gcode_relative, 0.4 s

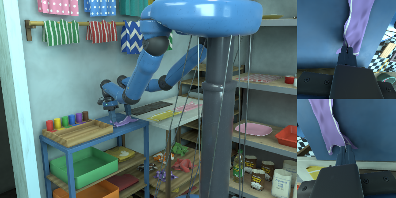R 586 -76 771, -23 0 -97, 97 1 -23, 2. L 562 78 767, -23 0 -97, -97 0 23, 2. Base. Camera -752 1151 1323, 66 -71 -24, -73 -68 -1

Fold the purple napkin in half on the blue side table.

T1 G91 G1 X5.8 Y-1.2 Z-16.1 A0.1 B7.4 C0.1 S1.4
T2 G91 G1 X4.6 Y-0.1 Z-13.9 A-0.2 B7.5 C0.0 S2.1
